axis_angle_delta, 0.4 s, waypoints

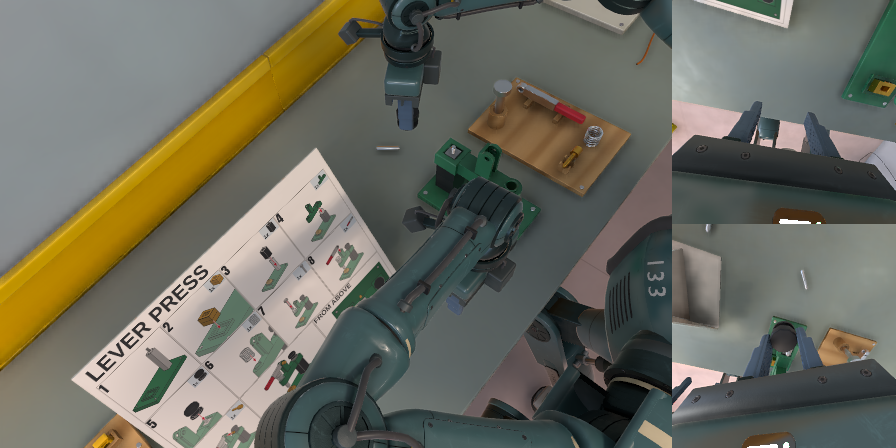R 521 -39 188, -1 1 -100, 50 -87 -1, 34. L 290 115 120, -1 0 -100, -1 -100 0, 60. Base. Camera 165 400 852, 41 -29 -87, -74 -66 -13

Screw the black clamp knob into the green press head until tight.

right position: 0.0 0.0 0.0; gripper: 0.0
left position: 0.0 0.0 0.0; rotation: -0.75 -0.66 0.11 0.1
base: -6.4 -4.0 0.0
